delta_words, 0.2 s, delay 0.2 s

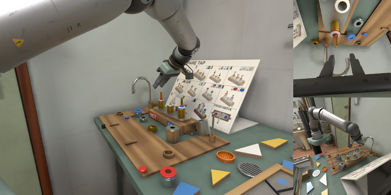R 51 120 755, -50 73 46, -68 -2 -73, 36. Base. Camera 285, -1 23 97, 100 4 0

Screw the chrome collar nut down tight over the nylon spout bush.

R left 43 down 7 near 17 tipnear 11 cw 26 tipright 8 open 15 B500500500
